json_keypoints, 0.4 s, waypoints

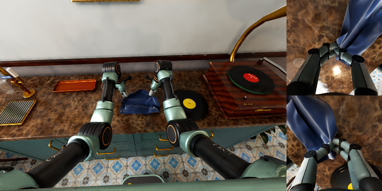R 614 -78 965, 7 18 -98, 85 -52 -3, 0, tips 0 -9 145, 12 2 146, -12 1 146. L 617 94 960, 7 -18 -98, -85 -53 4, 0, tips 0 9 145, 12 -2 146, -12 -2 146. Base. Camera 130 -3 1559, 62 -2 -78, -4 -100 0
{"right": {"points": [605.8, -99.8, 1082.6, 605.9, -72.7, 965.3, 622.9, -83.2, 964.6], "thumb": [0.0, -8.6, 145.1], "index": [11.5, 2.3, 146.1], "middle": [-11.5, 1.5, 146.4]}, "left": {"points": [608.2, 116.0, 1077.3, 608.1, 89.2, 959.9, 625.1, 99.7, 959.2], "thumb": [0.0, 8.6, 145.1], "index": [11.5, -1.6, 146.3], "middle": [-11.5, -2.0, 145.8]}, "base": [0.0, 0.0, 0.000]}

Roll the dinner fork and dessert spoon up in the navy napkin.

{"right": {"points": [558.9, -120.2, 1102.8, 564.2, -74.4, 991.6, 583.2, -80.4, 991.8], "thumb": [0.0, 11.9, 134.2], "index": [11.5, -12.2, 138.1], "middle": [-11.5, -13.6, 138.4]}, "left": {"points": [566.6, 136.1, 1093.8, 571.5, 90.6, 982.4, 590.9, 97.1, 982.5], "thumb": [0.0, -12.6, 133.8], "index": [11.5, 13.9, 137.8], "middle": [-11.5, 12.4, 138.3]}}
